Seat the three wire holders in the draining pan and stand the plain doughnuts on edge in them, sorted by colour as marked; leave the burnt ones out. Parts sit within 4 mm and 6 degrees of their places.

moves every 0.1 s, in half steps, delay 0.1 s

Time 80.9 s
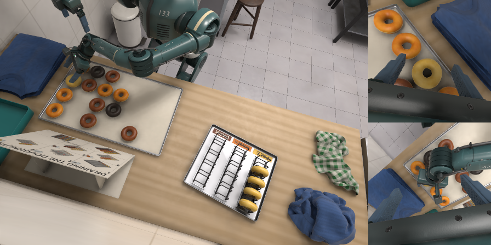C564 R406658431500600500579500438110e383616501 L377720411434568468457501590086e473659388

L498518499
hold
hold
L501500498
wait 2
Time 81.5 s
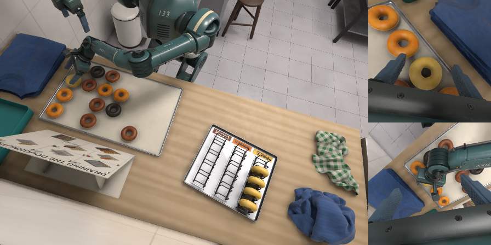C564 R406658431500600500579500438110e383616501 L377721411434568468457500590086e473661388

hold
L500500497
hold
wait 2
L499512502
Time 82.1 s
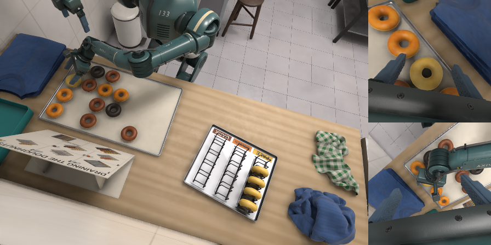C564 R406658431500600500579500438110e383616501 L377721411434568468457500590086e473661388

L497526500
L497538500
L499546502
L500542500
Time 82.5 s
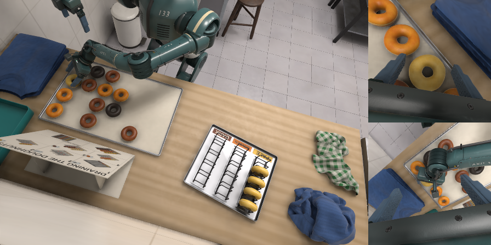C564 R406658431500600500579500438110e383616501 L377729411434568468457500590086e472666389

L500530500500500500483
L500516500
L500506500
L500502500
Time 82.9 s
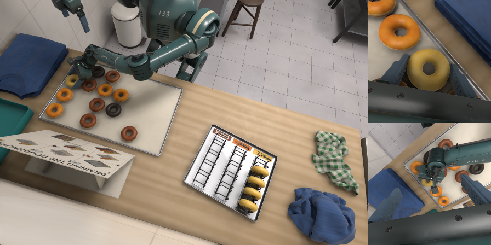C564 R406658431500600500579500438110e383616501 L377733411434568468457500590072e472668390

hold
hold
hold
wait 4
L500488500
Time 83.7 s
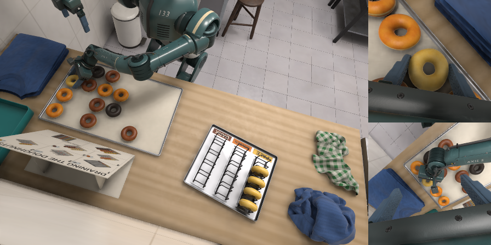C564 R406658431500600500579500438110e383616501 L377733411434568468457500590069e472668390

L500470500e501474496
L503442497
L513422490503496503500
L540422471510484506500
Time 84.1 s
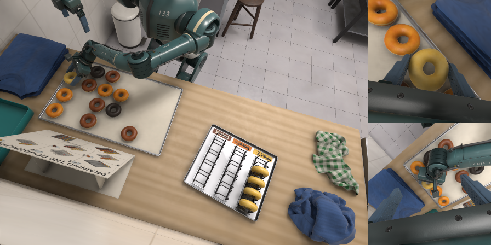C564 R406658431500600500579500438110e383616501 L378722410434568468456499590069e473661387

L568434447519474508500
L589454431525466513500
L602470421528460516500
L606484420530460517500
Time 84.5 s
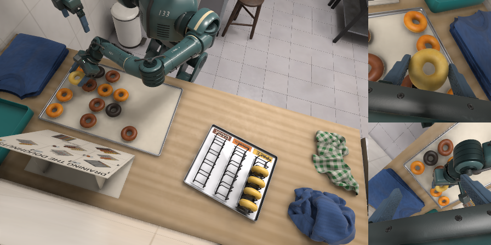C564 R406658431500600500579500438110e383616501 L397711396435567464437479574069e490656370

L608492421529460519500e610508433
L611496421529458519500e613514446
L611496421529458519500
L612498422529458519500
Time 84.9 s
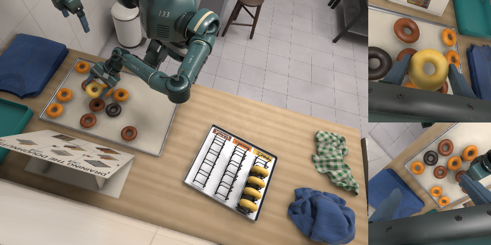C564 R406658431500600500579500438110e383616501 L421709379437566460423455545069e516659358

L613498425529458519500
L614498426529458519500
L616498427529458522500
L616496430529458522500e647504521
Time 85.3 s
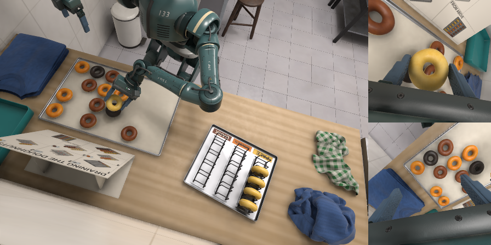C564 R406658431500600500579500438110e383616501 L450708361440566454425434504069e547664356

L616496433527458520500e639496536
L616496436526458522500
L617496439526460522500
L618496443526460522500
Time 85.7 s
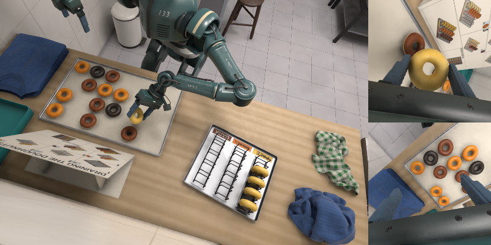C564 R406658431500600500579500438110e383616501 L472707349444566450438426472069e578663367

L620496444528458523500
L621496445528458523500
L622494448525458523500
L624494452525458523500
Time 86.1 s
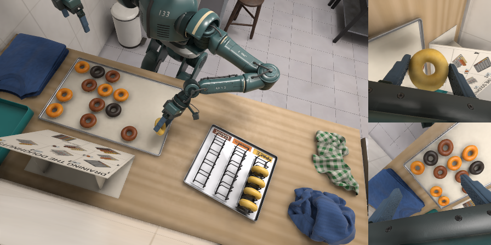C564 R406658431500600500579500438110e383616501 L499706337448567446466426441069e599661388

L625494453525458523500e558492596
L626496459525460523500e544498591
L625496463524460525500e535498586
L626496467524458525500e524500575
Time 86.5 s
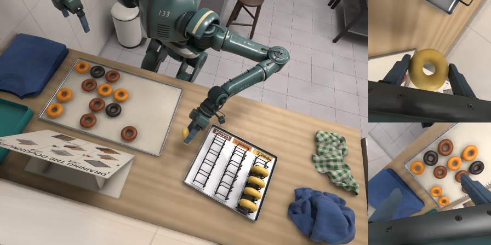C564 R406658431500600500579500438110e383616501 L531705327454568443506438422069e610660408

L629494470525458523500
L628494474522460524500
L629496477522458524500e509508549
L627496479522458524500
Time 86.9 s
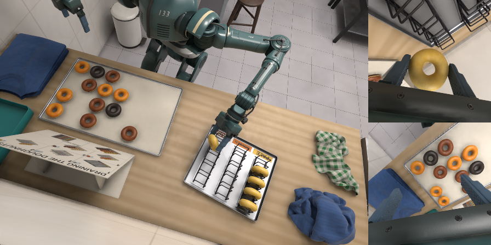C564 R406658431500600500579500438110e383616501 L560703322459570441542457420069e613660422

L629494480522458524500
L627494479521458525500
L629496477521458525500
L630502478519458524500
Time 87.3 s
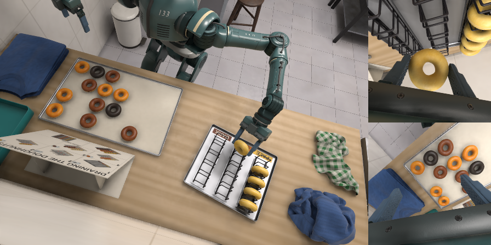C564 R406658431500600500579500438110e383616501 L585702318464572440569478431069e613661426

L624510479518458523500
L606522482516464521500
L585534485511472517500
L553536490507482511500
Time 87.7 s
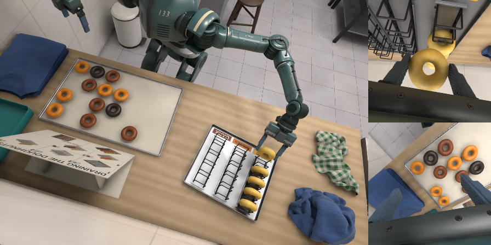C564 R406658431500600500579500438110e383616501 L609707315468573440587498451069e613663422

L524530496503492503500
L506518499501496498500
L500506500
L500500500500500500500
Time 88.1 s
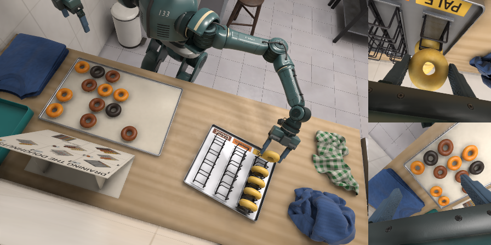C564 R406658431500600500579500438110e383616501 L611711314470574440589500455069e613664421

hold
hold
L497510497
L495520493
